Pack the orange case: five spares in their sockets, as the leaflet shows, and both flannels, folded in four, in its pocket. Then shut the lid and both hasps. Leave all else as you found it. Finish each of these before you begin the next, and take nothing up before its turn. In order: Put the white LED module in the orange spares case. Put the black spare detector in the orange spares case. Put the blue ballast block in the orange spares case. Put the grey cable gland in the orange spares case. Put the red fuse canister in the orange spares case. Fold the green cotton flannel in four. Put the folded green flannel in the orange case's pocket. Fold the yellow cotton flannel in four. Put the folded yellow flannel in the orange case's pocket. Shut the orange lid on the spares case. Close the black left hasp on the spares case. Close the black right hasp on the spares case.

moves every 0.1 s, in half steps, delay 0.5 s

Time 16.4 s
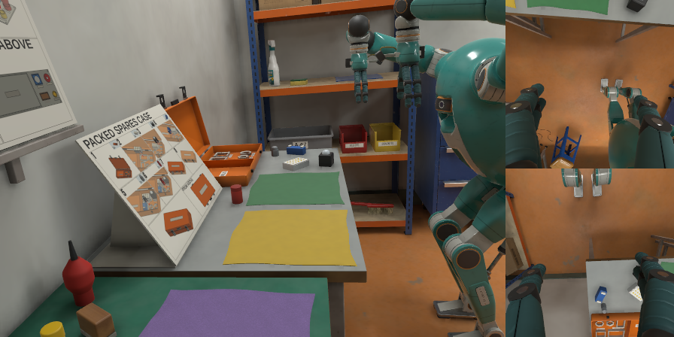C517 R589554607500600500488500401126t500425646i512574647m488574647e610507678 L601544526499600500512500599126t500575645i512426647m488426647e651499472

hold
R500494500e496506499 L500494500
R500480500e492510498 L500482500e502484499
R502464501499500502500e493502494 L502466501499500502500e506466500
R502452501e496490493 L502452499e513448504
R502442501501500502500e500480487 L502442499501500502500e518436510
R501444498e503472489 L502444499e520434510
R501452498e507468492 L502454501e518434510
R500456500e510468495 L502456501e519432512
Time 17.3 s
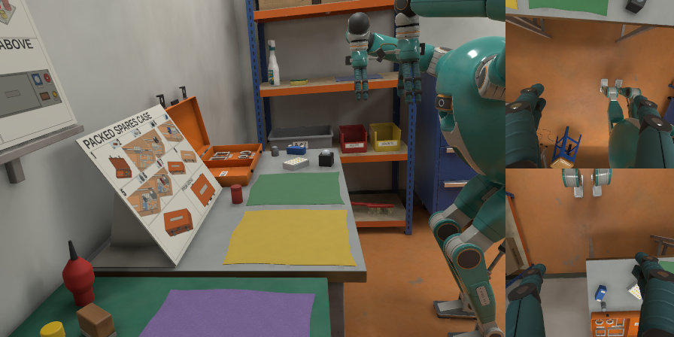C517 R589551607500600500488500401126t500425646i512574647m488574647e609508677 L601541526499600500512500599126t500575645i512426647m488426647e652497472

R500458500e512466495 L502458501e521432515
R502462501e512470493 L501462498e519434514
R500462500e517470493 L501462498e520430516
R498464499e519470491 L500462500e522422523
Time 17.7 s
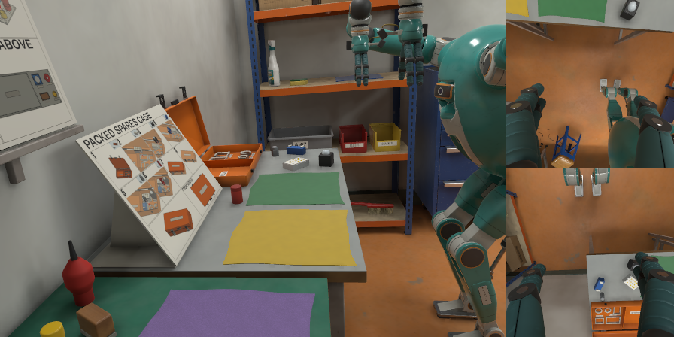C517 R589538607499600500488500401126t500425646i512574647m488574647e609504675 L601529525497600501512500599126t500575645i512426647m488426647e655484473

R498478499e522480490 L498474501e517424528
R498496501499500498500e517498493 L494492500499500498500e506442527
R496506501499500496500e506512495 L494504500
R496512501
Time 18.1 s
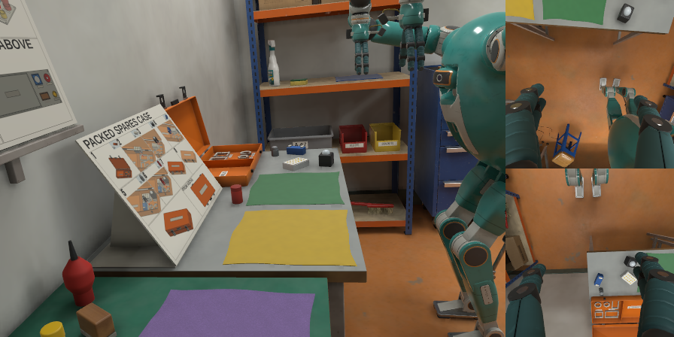C517 R589529607499600500488500401126t500425646i512574647m488574647e612497674 L602520525498600501512500599126t500575645i512426647m488426647e659470476

hold
L502494499502500501500
hold
E501507
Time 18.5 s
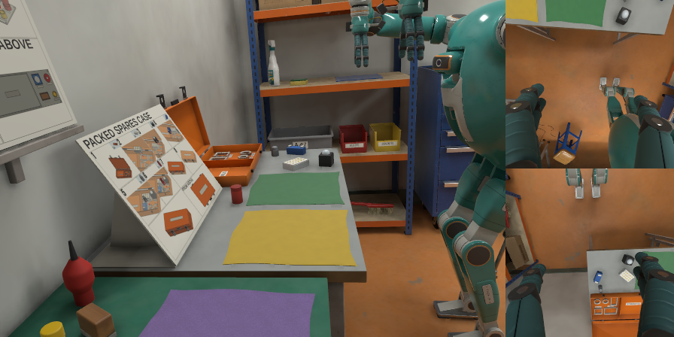C517 R589525607500600500488500401126t500425646i512574647m488574647e616492672 L601515526499600500512500599126t500575645i512426647m488426647e663454482

E505530
E510561
L500498500 E515589
E517600
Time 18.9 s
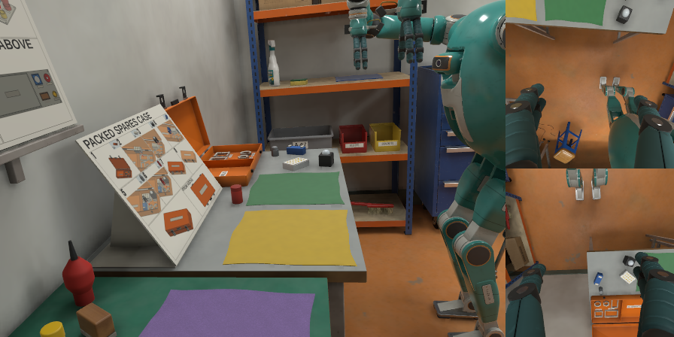C517 R589526607501600500488500401126t500425646i512574647m488574647e616494671 L601516526499600501512500599126t500575645i512426647m488426647e662454482

E515590
E510560
hold
hold
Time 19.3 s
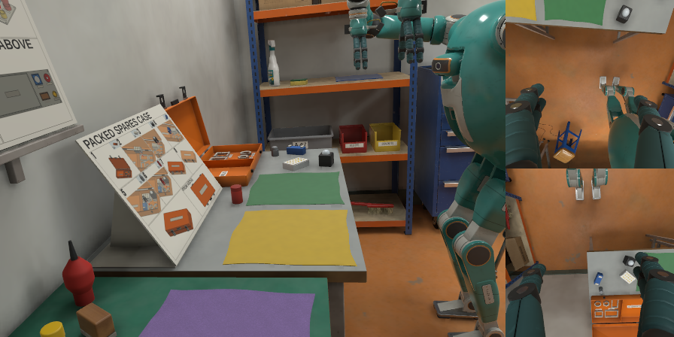C517 R589526607501600500488500401126t500425646i512574647m488574647e616494671 L601516526499600501512500599126t500575645i512426647m488426647e662454482

hold
hold
hold
hold
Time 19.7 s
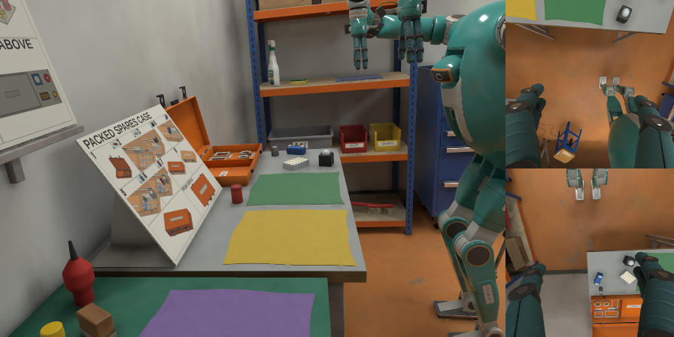C517 R589526607501600500488500401126t500425646i512574647m488574647e616494671 L601516526499600501512500599126t500575645i512426647m488426647e662454482

hold
L501500498500498500500
L500498494500496500500
L503498488501494503500
L504500480501490503500
L506502474502486501500e514514480
L506504470504484501500e516518476
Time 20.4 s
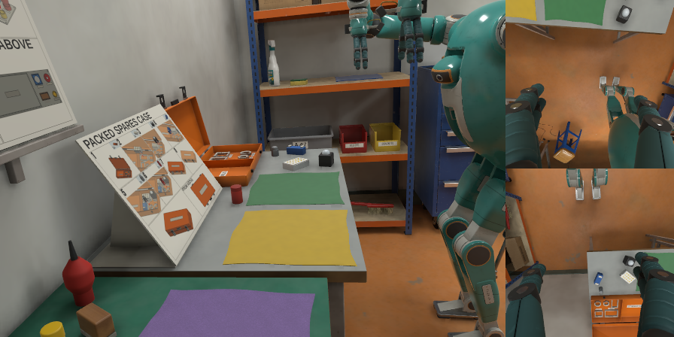C517 R589526607501600500488500401126t500425646i512574647m488574647e616494671 L601516526499600501512500599126t500575645i512426647m488426647e662454482

L506506470506482502500e519526469
L508510469506482502500e516534465
L509514471504482500500
L508520475507480499500
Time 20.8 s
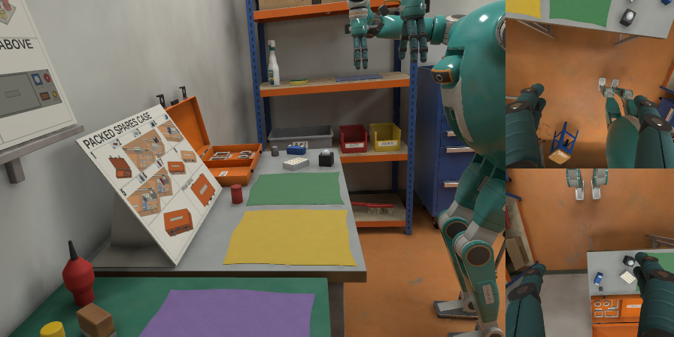C517 R589526607501600500488500401126t500425646i512574647m488574647e616494671 L601516522498600501506499600126t500575645i512426647m488426647e663456479

L505526483507480499500
L504530491508484497500e493554469
L503532499506486496500e483558472
L500534511504488495500e473560476
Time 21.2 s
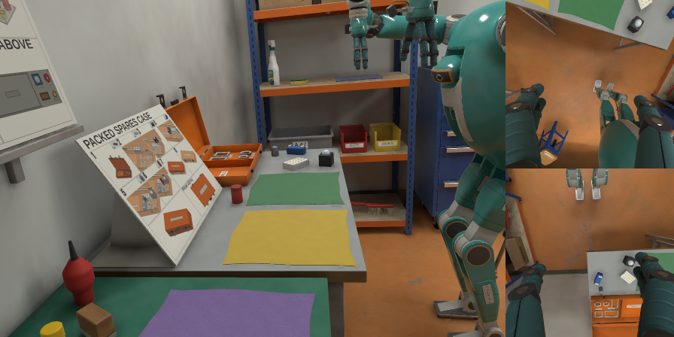C517 R589526607501600500488500401126t500425646i512574647m488574647e616494671 L603517516496600505494495600126t500575645i512426647m488426647e667462473

L498534521504492495500e465556484
L497534529502494494500e459552490
L495530535500496496500e451546498
L494526541498500495500e447542503
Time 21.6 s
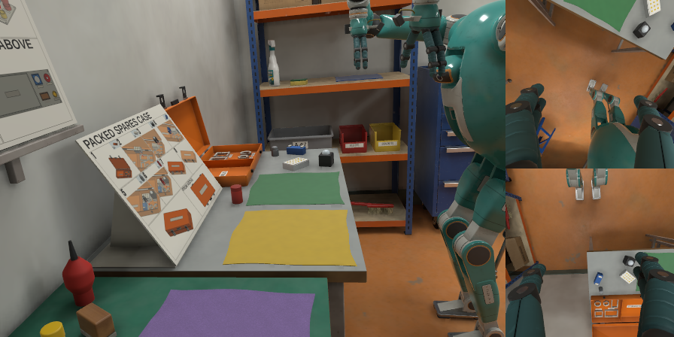C517 R589526607501600500488500401126t500425646i512574647m488574647e616494671 L604523512497599511479489597126t500575645i512426647m488426647e667473465

L495524545497502497500e444534510
L492518546494502498500e442528516
L495512545493502501500e447518520
L498514542493504501500e451516521
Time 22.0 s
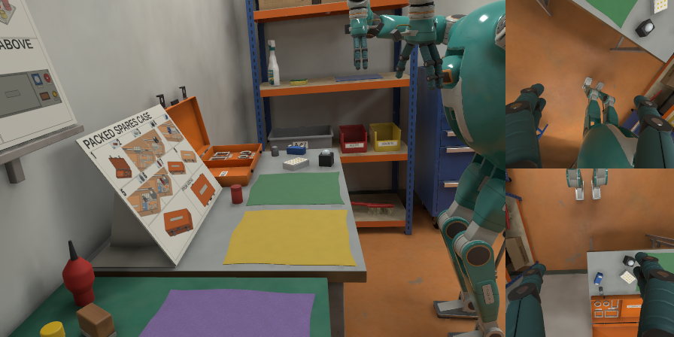C517 R589526607500600500488500401126t500425646i512574647m488574647e616494671 L603531517500599513472488595126t500575645i512426647m488426647e660485462

L496504537492504503500e456504523
L497506533491504501500e459502522
L497504529493504501500e466500521
L497502523494504504500e474500517
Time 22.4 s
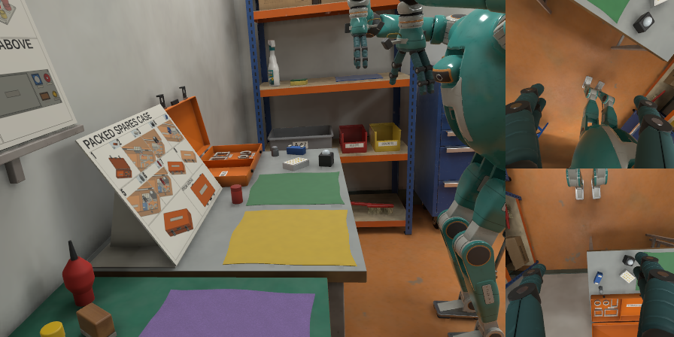C517 R589526607500600500488500401126t500425646i512574647m488574647e616493671 L602536527503599510473492596126t500575645i512426647m488426647e648492464

L500502517495502502500e480498513
L500500511497502501500e488498508
Le497498503
hold
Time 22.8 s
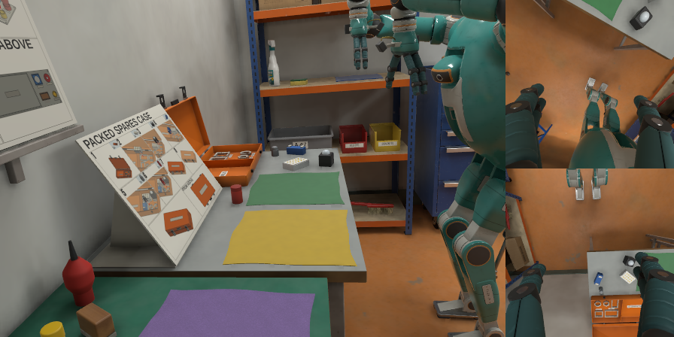C517 R589526607501600500488500401126t500425646i512574647m488574647e616494671 L601537534502600503476497597126t500575645i512426647m488426647e638495469

hold
hold
B502502501
B506506503
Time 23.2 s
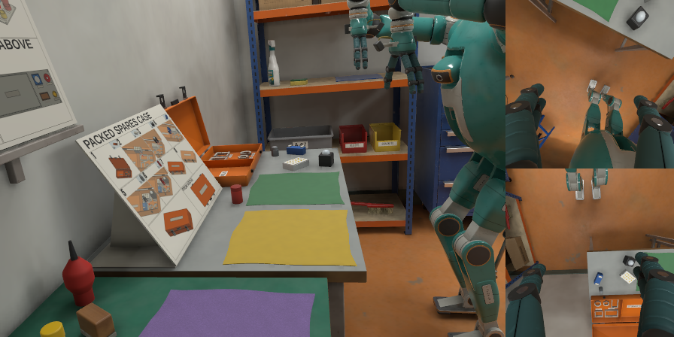C517 R589526607500600500488500401126t500425646i512574647m488574647e616494671 L601538538500600500478500597126t500575645i512426647m488426647e633494472

B510510505
B514514506
B518518508
B522521510
B526525512
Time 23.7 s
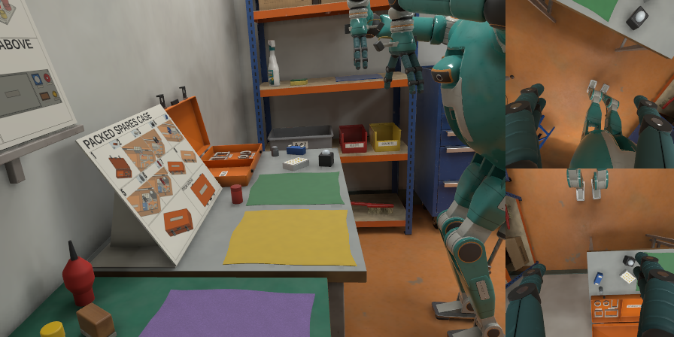C517 R589526607500600500488500401126t500425646i512574647m488574647e615494671 L601538538500600500477500597126t500575645i512426647m488426647e633494472

B529528513
B531531514
B533533515
B535535516
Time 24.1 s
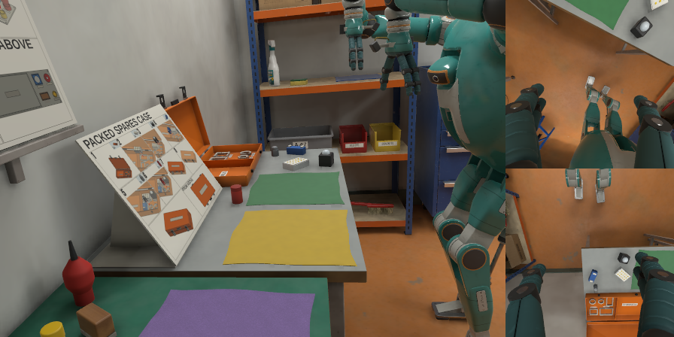C517 R582526600500600500490500401126t500425646i512574647m488574647e608494664 L596538531500600500476500597126t500575645i512426647m488426647e629494465

B536536517
B538538518
B539539518
B539539518
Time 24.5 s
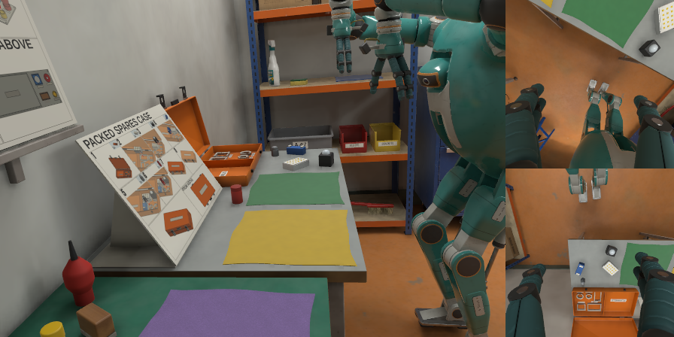C517 R568526585501600500493500400126t500425646i512574647m488574647e592494651 L585538516500600500472500596126t500575645i512426647m488426647e621494452

B539539518
B538538518
B537537517
B536536517
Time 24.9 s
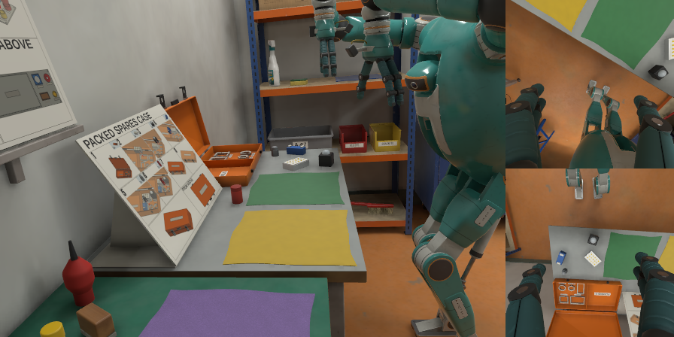C517 R554526567500600500498500400126t500425646i512574647m488574647e571494631 L573538499500600500468500595126t500575645i512426647m488426647e611494435

B534534516
B532532515
B529529513
B526526512
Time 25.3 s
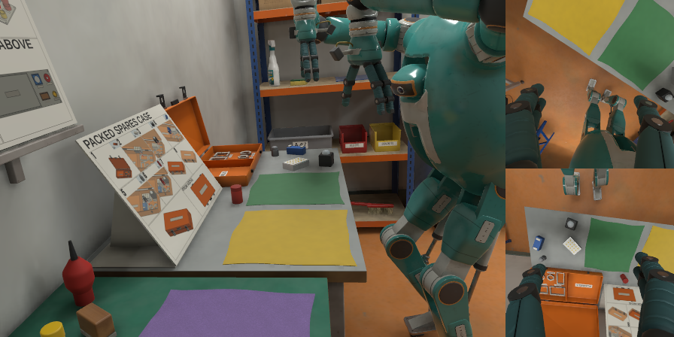C517 R536526544501600500503500400126t500425646i512574647m488574647e551494609 L560538477500600500463500593126t500575645i512426647m488426647e601494415

B523523511
B520520509
B516516507
B512512506
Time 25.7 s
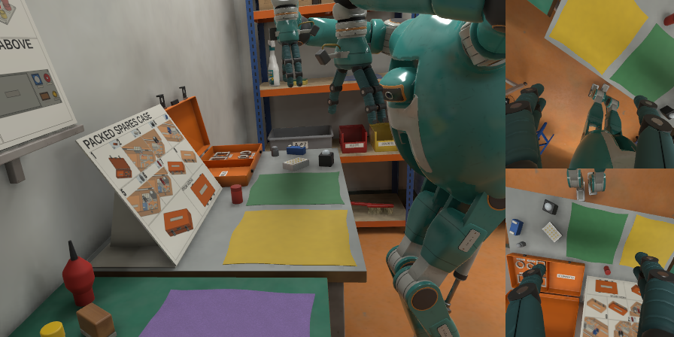C517 R522526522501600500508500400126t500425646i512574647m488574647e534494588 L549538457500600500458500591126t500575645i512426647m488426647e593494397

B508507504
B504503502
hold
hold
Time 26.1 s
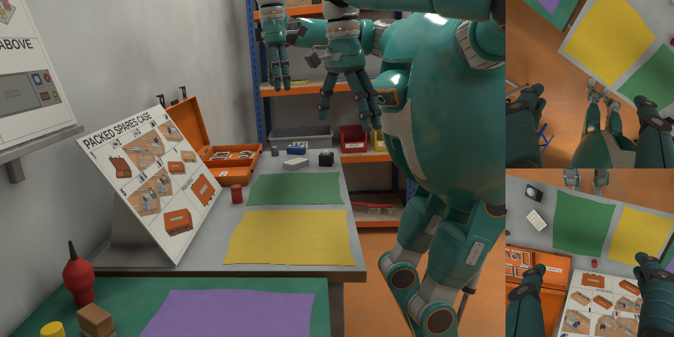C517 R512526505501600500512500401126t500425646i512574647m488574647e523494574 L541538441500600501454500589126t500575645i512426647m488426647e588494385

hold
hold
hold
hold
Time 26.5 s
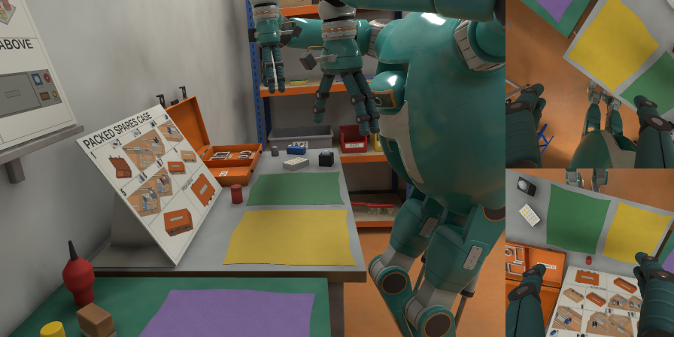C517 R509526499501600500513500401126t500425646i512574647m488574647e518494569 L538538435500600501453500588126t500575645i512426647m488426647e586494380

hold
E496500
E477500
E446500
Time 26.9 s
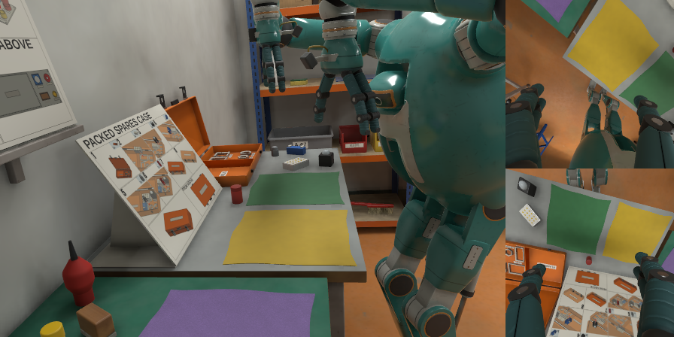C517 R509526500500600500513500401126t500425646i512574647m488574647e519494569 L539538436500600500453500588126t500575645i512426647m488426647e586494380

E413500
E388500
E379500
E387500
E414500
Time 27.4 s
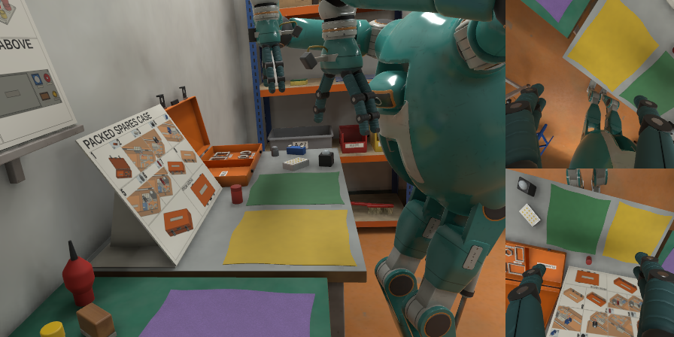C517 R509526500500600500513500401126t500425646i512574647m488574647e519494569 L539538436500600500453500588126t500575645i512426647m488426647e586494380

E449500
hold
hold
hold
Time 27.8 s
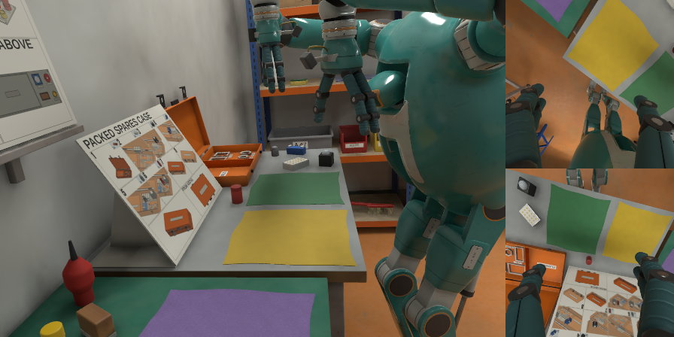C517 R509526500500600500513500401126t500425646i512574647m488574647e519494569 L539538436500600500453500588126t500575645i512426647m488426647e586494380

hold
hold
hold
R507528531500492500500t500506500i500494500m500494500e501496544
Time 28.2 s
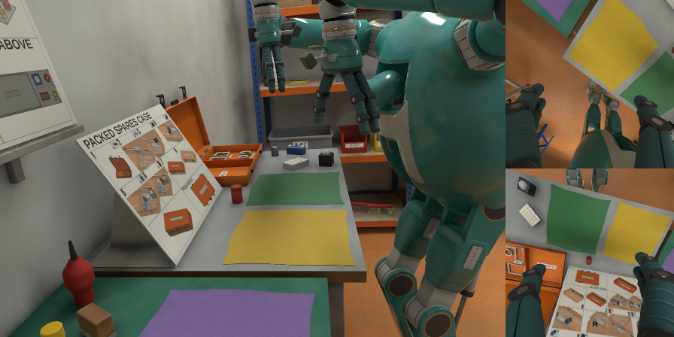C517 R509526500500600500513500401126t500425646i512574647m488574647e519494569 L539538436500600500453500588126t500575645i512426647m488426647e586494380

R513554563500484500500t500512500i500488500m500488500e503488586
R517566579500482500500t500511500i500489500m500489500e511486599
R516564575500482500500t500509499i500490499m500490499e512504587
R516564573500482500500t500507500i500489500m500489500e513524583
R516570575500482498500t500506500i500489500m500489500
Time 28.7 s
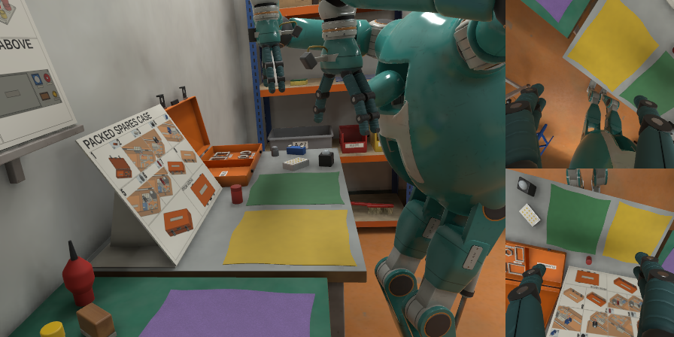C517 R509526500500600500514500401126t500425646i512574647m488574647e519494569 L539538436500600500453500588126t500575645i512426647m488426647e586494380

R516562575500480500500t500506500i500488500m500488500
R516564575500480500500t500506500i500496500m500496500
R518564574500482500500t500507500i500496500m500496500
R516566575502482500500t500508500i500497500m500497500
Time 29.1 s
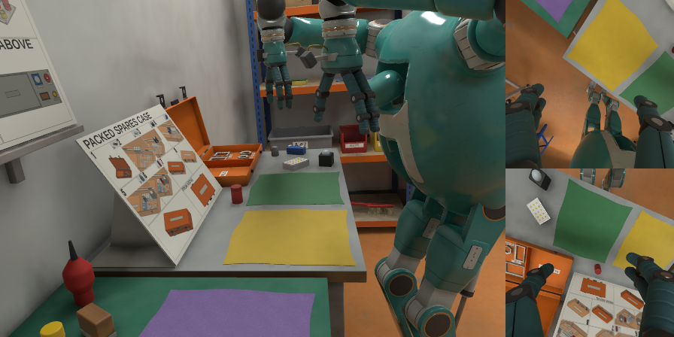C517 R512538515500600500526500403106t500438646i512561647m488561647e520492587 L539537436500600500453500588126t500575645i512426647m488426647e587494380

R516566575502482500500t500501500i500496500m500496500
R516564575500482500500t500511500i500487499m500487499
R516564575500482500500t500503500i500499500m500499500
R516566575500482500500t500504500i500498500m500498500
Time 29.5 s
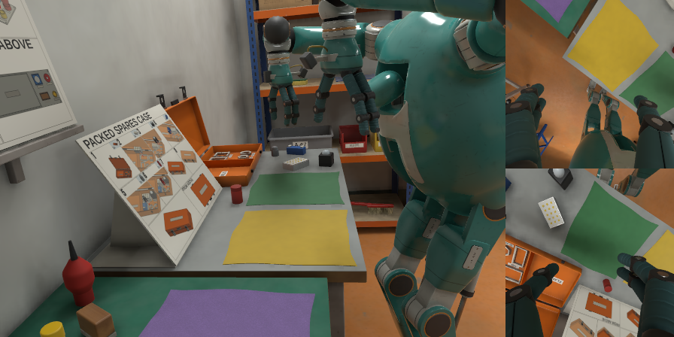C517 R516555533500600500541500409085t500446646i512548647m488548647e525500605 L539538436500600500453500588126t500575645i512426647m488426647e586494380

R516564573500482500500t500498499i500505500m500505500
R516560569500482500500
R509536543t500499500
R504512514
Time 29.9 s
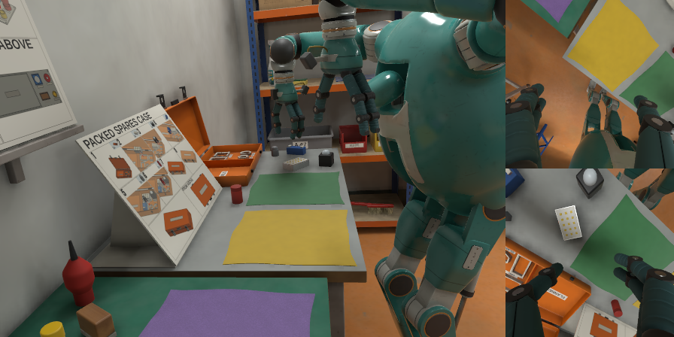C517 R520569549500600500553500415069t500454646i512541646m488541646e533506620 L539538436500600501453500588126t500575645i512426647m488426647e586494380

hold
R500500498
R500504500
R508522503
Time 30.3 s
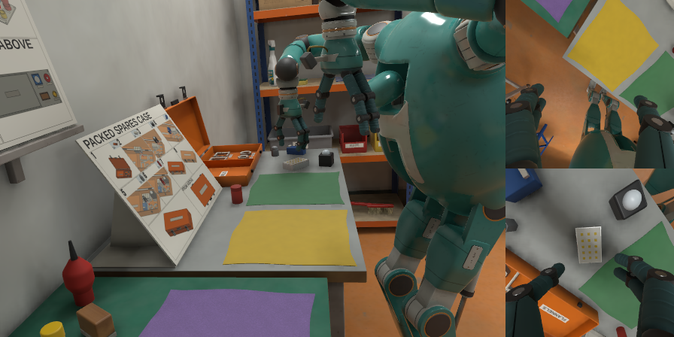C517 R524582564500600500564500423073t500454645i512544646m488544646e545509633 L539538436500600500453500588126t500575645i512426647m488426647e586494380

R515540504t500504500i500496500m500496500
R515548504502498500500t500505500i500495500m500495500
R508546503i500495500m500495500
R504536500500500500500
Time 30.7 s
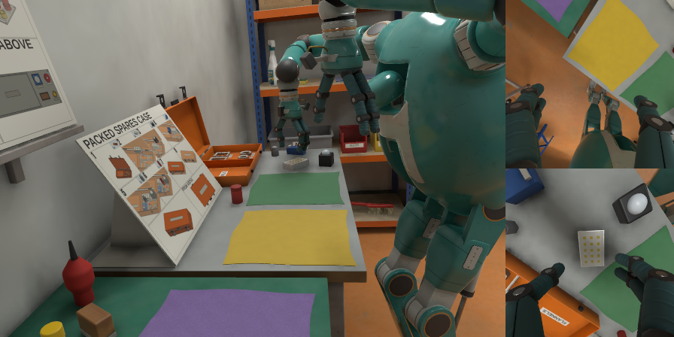C517 R524582565500600500564500423074t500454646i512545646m488545646e546509634 L539538436500600500453500588126t500575645i512426647m488426647e586494380

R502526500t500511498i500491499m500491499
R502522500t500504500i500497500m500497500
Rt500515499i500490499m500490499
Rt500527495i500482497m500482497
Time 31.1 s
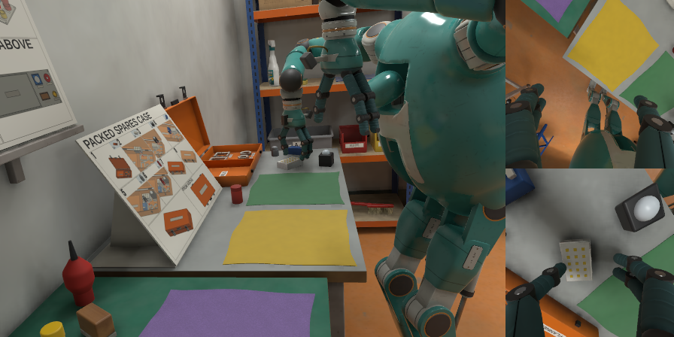C517 R526591565500600501565500424067t500457646i512541646m488541646e547513635 L539538436500600500453500588126t500575645i512426647m488426647e586494380

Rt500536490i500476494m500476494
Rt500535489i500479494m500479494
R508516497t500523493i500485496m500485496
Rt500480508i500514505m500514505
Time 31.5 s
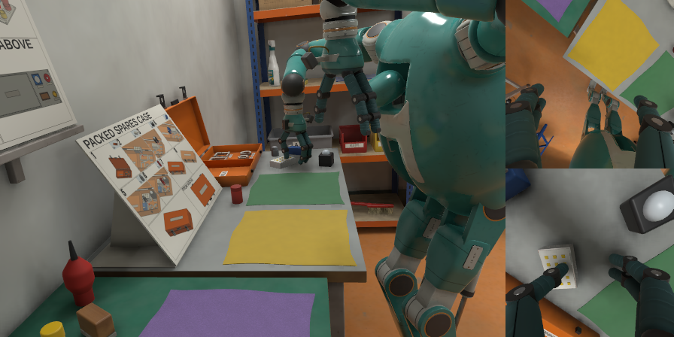C517 R526593566498600503564504423058t500460644i512535646m488535646e546515634 L539538436500600500453500588126t500575645i512426647m488426647e586494380

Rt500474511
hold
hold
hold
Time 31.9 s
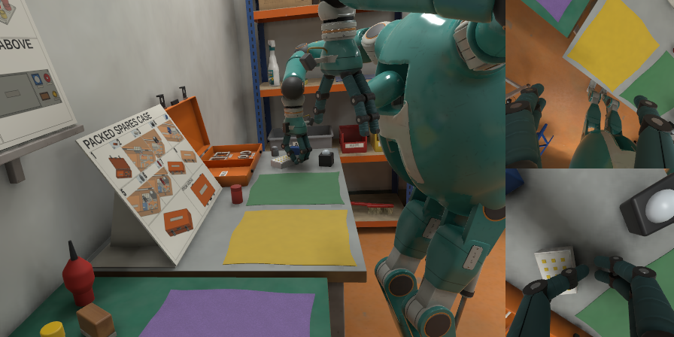C517 R527596565499600502564502423001t500494635i512512641m488512641e546516634 L538538436500600500453500588126t500575645i512426647m488426647e586495380

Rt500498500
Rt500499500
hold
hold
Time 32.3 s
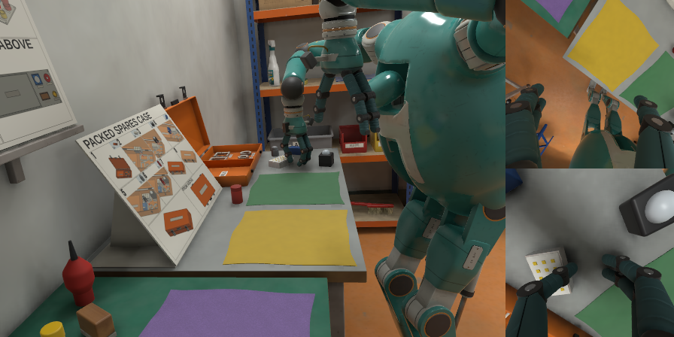C517 R527596566500600501564500423037t500472645i512526646m488526646e547516634 L539538436500600500453500588126t500575645i512426647m488426647e586494380

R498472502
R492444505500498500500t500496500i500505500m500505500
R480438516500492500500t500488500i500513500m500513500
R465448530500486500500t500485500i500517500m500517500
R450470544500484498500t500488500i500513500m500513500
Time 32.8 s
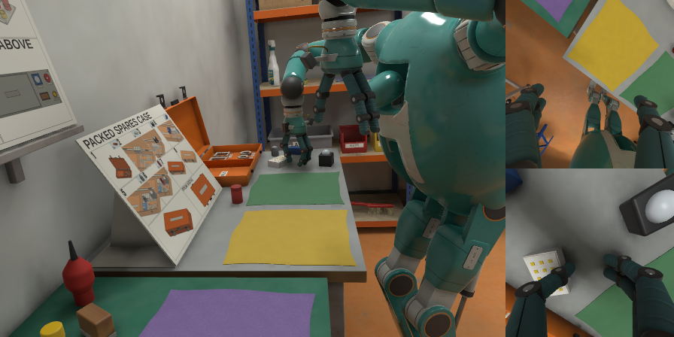C517 R527596566500600500564500423041t500470646i512528646m488528646e547516634 L539538436500600500453500588126t500575645i512426647m488426647e586494380

R443490549500484498500
R462500534500490500500
hold
hold
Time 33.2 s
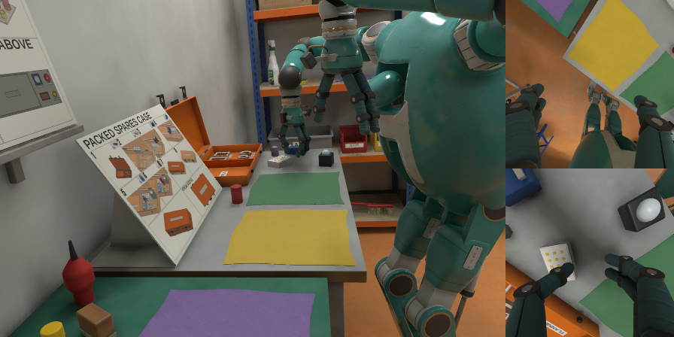C517 R524586567500600500566501425049t500466646i512532646m488532646e548510636 L539538436500600500453500588126t500575645i512426647m488426647e586494380

R500500498
R500504500
R500524500
R500544500t500504500i500495500m500495500
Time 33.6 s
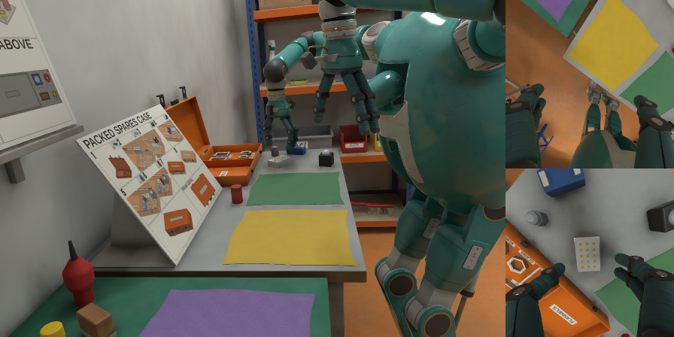C517 R514582576500600500574500432073t500454646i512544646m488544646e551506638 L539538436500600500453500588126t500575645i512426647m488426647e586494380

R500550500t500505500
R498546500i500495500m500495500
R500536500t500504500i500497500m500497500
R500526500t500511499i500491500m500491500
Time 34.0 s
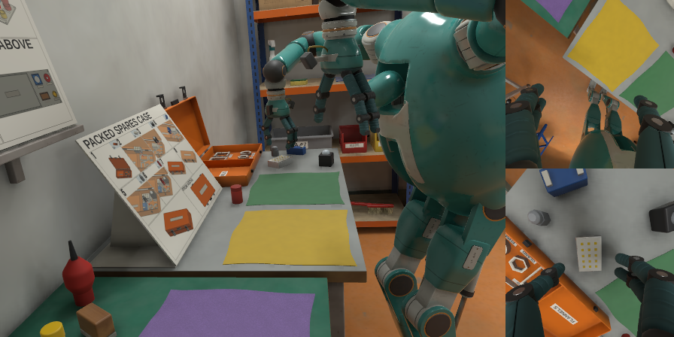C517 R514583576500600500574500432073t500454646i512545646m488545646e551506638 L539538436500600500453500588126t500575645i512426647m488426647e586494380

R500514500t500504499i500497500m500497500
Rt500498500i500501500m500501500
hold
Rt500504500i500495500m500495500
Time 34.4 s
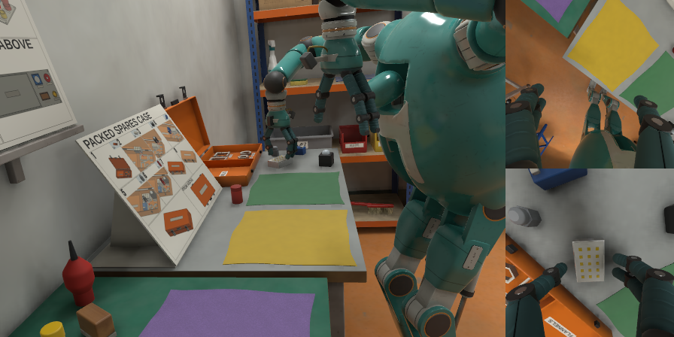C517 R514592576500600500574500432065t500458646i512541646m488541646e550511637 L539538436500600500453500588126t500575645i512426647m488426647e586494380

Rt500505500i500495500m500495500
hold
Rt500505500i500495500m500495500
Ri500495500m500495500
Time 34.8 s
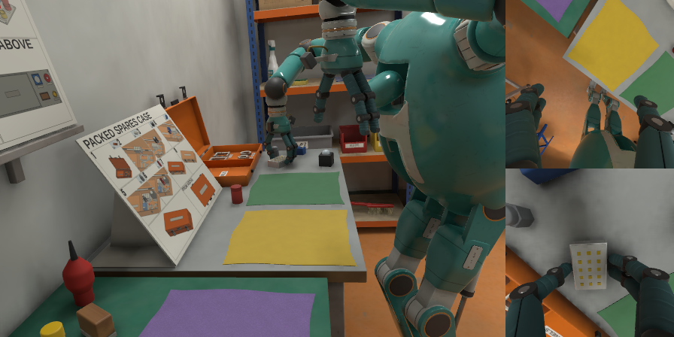C517 R514596576500600500574500432055t500464645i512536646m488536646e550513637 L539538436500600500453500588126t500575645i512426647m488426647e586494380

Rt500507499i500494499m500494499
Rt500519495i500486497m500486497
Rt500529489i500479494m500479494
Rt500527490
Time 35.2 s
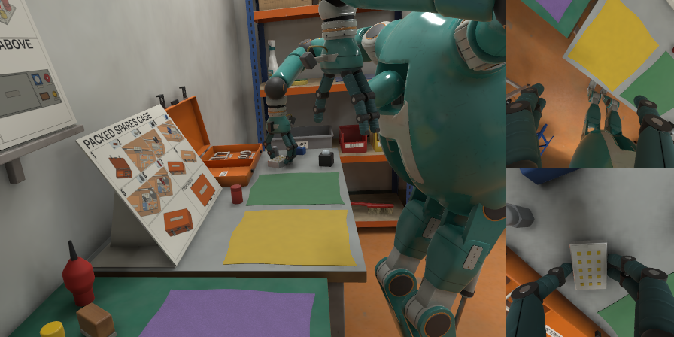C517 R514596576500600500574500432048t500467645i512532647m488532646e550513637 L539538436500600500453500588126t500575645i512426647m488426647e586494380

Rt500525492
Rt500522493i500481495m500481495
Rt500521494i500482496m500482496
Rt500520494i500483496m500483496
R500494500t500519495i500484496m500484496
R500470500500496500500
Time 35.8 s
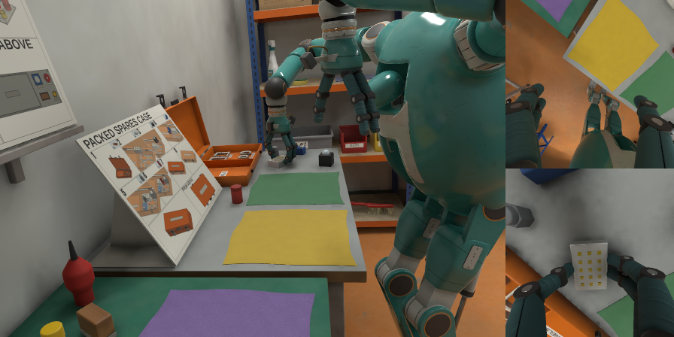C517 R514596576500600500574500432044t500470645i512531646m488531646e550513637 L539538436500600500453500588126t500575645i512426647m488426647e586494380

R500444500500492500500t500518495
R494430503500486500500i500485497m500485497
R485432506500480500500
R459450513500478500500
R436472521500478500500
R416488527500478498500e478500482
R407496528500478500500e471506477
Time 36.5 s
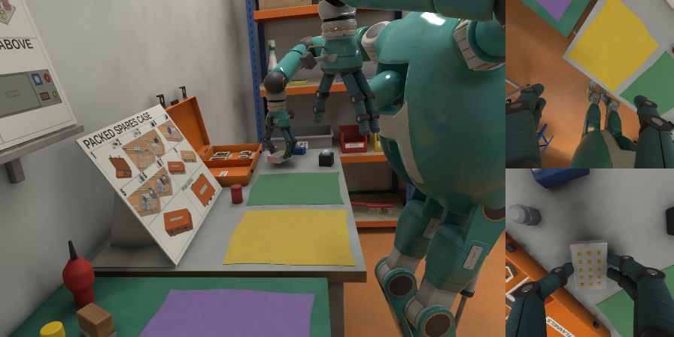C517 R514590576500600500576500435044t500469645i512531646m488531646e551510638 L539538436500600500453500588126t500575645i512426647m488426647e586494380

R403500529500478500500e467512471
R405502531500478500500
R399498533500478502500t500517496i500486497m500486497
R399502533500478502500
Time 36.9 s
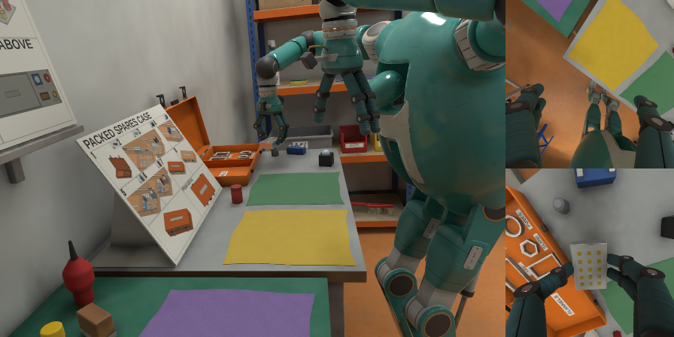C517 R506579579500600500585500447044t500469645i512531646m488531647e550506637 L539538436500600500453500588126t500575645i512426647m488426647e586494380

R405508531500478502500
R412516526500478502500
R430530522500478502500
R447536516502480502500
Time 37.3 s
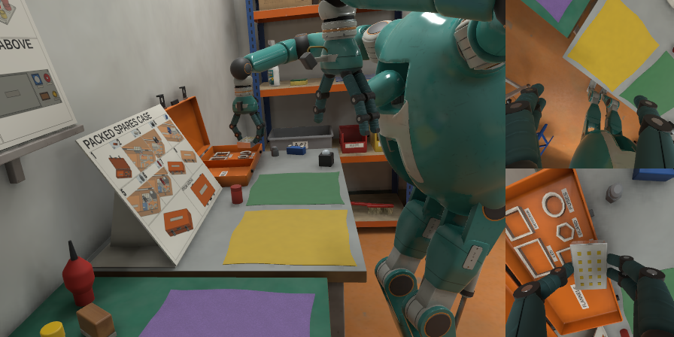C517 R488579585501600500592499460044t500469645i512531647m488531647e543508631 L539538436500600500453500588126t500575645i512426647m488426647e587494380

R473526509502488502500t500516496
R490510503i500487497m500487497
hold
hold
